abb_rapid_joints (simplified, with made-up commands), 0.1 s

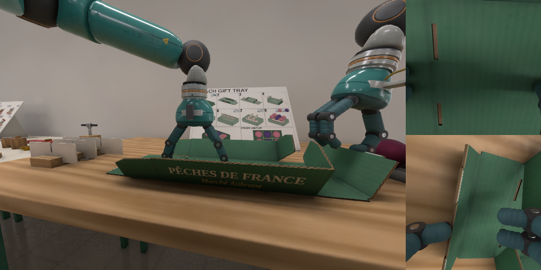R joints 117 80 -79 109 113 -78 -53, 481 -184 58, -9 24 -97, -28 93 26, 42, tips 0 -29 128, 12 30 131, -12 30 130. L joints 134 60 -101 109 -76 71 -17, 488 107 16, 1 0 -100, 1 -100 0, 126, tips 0 75 146, 12 -74 146, -12 -74 146. Torso joints 335. Base. Camera 177 19 118, 97 21 -12, 21 -98 0
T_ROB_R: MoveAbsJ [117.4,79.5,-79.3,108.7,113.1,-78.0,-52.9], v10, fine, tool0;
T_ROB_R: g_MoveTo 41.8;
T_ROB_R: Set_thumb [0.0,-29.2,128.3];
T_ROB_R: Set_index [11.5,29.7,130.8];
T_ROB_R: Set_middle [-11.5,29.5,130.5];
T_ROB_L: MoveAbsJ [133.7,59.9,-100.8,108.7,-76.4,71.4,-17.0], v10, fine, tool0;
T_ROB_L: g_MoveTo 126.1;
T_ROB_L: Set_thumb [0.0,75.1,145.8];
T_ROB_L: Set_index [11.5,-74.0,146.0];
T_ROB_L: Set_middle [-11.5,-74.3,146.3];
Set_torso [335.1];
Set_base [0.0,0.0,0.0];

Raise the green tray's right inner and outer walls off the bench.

T_ROB_R: MoveAbsJ [117.6,79.1,-79.2,109.0,112.8,-77.4,-51.5], v50, fine, tool0;
T_ROB_R: g_MoveTo 39.0;
T_ROB_R: Set_thumb [0.0,-27.0,128.9];
T_ROB_R: Set_index [11.5,29.2,131.0];
T_ROB_R: Set_middle [-11.5,29.7,130.5];
T_ROB_L: MoveAbsJ [132.4,59.3,-101.8,108.5,-77.6,70.3,-16.8], v100, fine, tool0;
T_ROB_L: g_MoveTo 116.9;
T_ROB_L: Set_thumb [0.0,69.8,147.4];
T_ROB_L: Set_index [11.5,-72.0,148.0];
T_ROB_L: Set_middle [-11.5,-65.1,149.9];
